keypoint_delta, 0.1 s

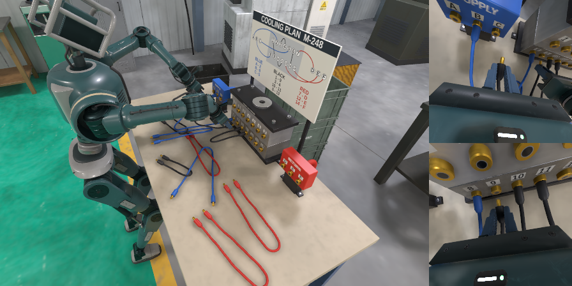R 77 748 973, 52 82 25, 44 0 -90, 16. L -42 672 1113, 58 80 12, 43 -17 -89, 16. Base. Camera 808, 0 67 75, 100 -1 0

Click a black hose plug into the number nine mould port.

R511500505507500485493500515 L500500500493502514506497486 B500500500
